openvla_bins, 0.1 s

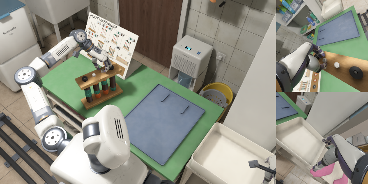R 481 311 938, 0 65 76, 48 -67 57, 96, tips 15 -12 123, 21 106 124, 4 106 125, -13 107 122, -28 104 102. L -197 -127 1369, 1 63 78, -98 -15 13, 24, tips 15 -27 124, 24 -66 125, 6 -67 125, -10 -40 63, -22 -40 56. Base. Camera 1186, 0 -65 -76

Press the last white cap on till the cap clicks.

128 128 128 128 128 128 255 128 128 128 128 128 128 128 128 128 128 128 128 128 128 128 134 129 127 127 128 128 64 128 128 128 128 128 128 128 128 128 128 128 128 128 128 128 128 128 128
